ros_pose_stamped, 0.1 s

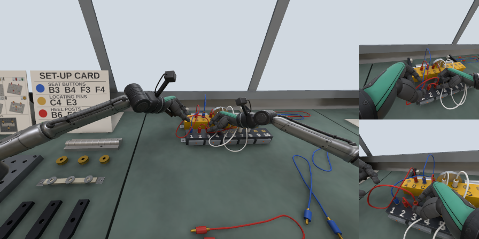R 636 -161 65, 1 70 -72, 100 0 1, 2, tips 19 34 125, 16 56 125, 6 45 63, -10 43 56, -22 42 51. L 612 -52 150, 0 -70 -72, -100 0 0, 14, tips 15 -26 125, 15 -67 126, 7 -43 74, -10 -40 66, -21 -40 59. Base. Camera 189 -4 431, 82 -4 -58, -4 -100 1
right_pose: {position: {x: 0.6357, y: -0.1611, z: 0.0650}, orientation: {x: -0.653, y: -0.657, z: -0.270, w: 0.264}}
right_gripper: {position: 0.0020}
right_thumb: {thumb_x: 0.0185, thumb_y: 0.0338, thumb_z: 0.1247}
right_index: {index_x: 0.0160, index_y: 0.0564, index_z: 0.1255}
right_middle: {middle_x: 0.0063, middle_y: 0.0451, middle_z: 0.0631}
right_ring: {ring_x: -0.0098, ring_y: 0.0429, ring_z: 0.0559}
right_little: {little_x: -0.0218, little_y: 0.0415, little_z: 0.0509}
left_pose: {position: {x: 0.6121, y: -0.0522, z: 0.1500}, orientation: {x: 0.655, y: -0.656, z: 0.266, w: 0.266}}
left_gripper: {position: 0.0140}
left_thumb: {thumb_x: 0.0150, thumb_y: -0.0261, thumb_z: 0.1248}
left_index: {index_x: 0.0154, index_y: -0.0672, index_z: 0.1256}
left_middle: {middle_x: 0.0066, middle_y: -0.0431, middle_z: 0.0737}
left_ring: {ring_x: -0.0099, ring_y: -0.0402, ring_z: 0.0657}
left_little: {little_x: -0.0210, little_y: -0.0396, little_z: 0.0592}
base: {forward: 0.0000, left: 0.0000, turn_left: 0.000}

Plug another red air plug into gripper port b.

right_pose: {position: {x: 0.6348, y: -0.1601, z: 0.0625}, orientation: {x: -0.654, y: -0.657, z: -0.264, w: 0.266}}
right_gripper: {position: 0.0000}
right_thumb: {thumb_x: 0.0198, thumb_y: 0.0709, thumb_z: 0.1066}
right_index: {index_x: 0.0237, index_y: 0.0215, index_z: 0.1050}
right_middle: {middle_x: 0.0063, middle_y: 0.0451, middle_z: 0.0624}
right_ring: {ring_x: -0.0099, ring_y: 0.0430, ring_z: 0.0558}
right_little: {little_x: -0.0215, little_y: 0.0415, little_z: 0.0507}
left_pose: {position: {x: 0.6131, y: -0.0523, z: 0.1495}, orientation: {x: 0.655, y: -0.656, z: 0.266, w: 0.266}}
left_gripper: {position: 0.0137}
left_thumb: {thumb_x: 0.0148, thumb_y: -0.0260, thumb_z: 0.1248}
left_index: {index_x: 0.0152, index_y: -0.0669, index_z: 0.1256}
left_middle: {middle_x: 0.0065, middle_y: -0.0432, middle_z: 0.0739}
left_ring: {ring_x: -0.0100, ring_y: -0.0400, ring_z: 0.0653}
left_little: {little_x: -0.0216, little_y: -0.0395, little_z: 0.0587}
base: {forward: 0.0000, left: 0.0001, turn_left: 0.000}
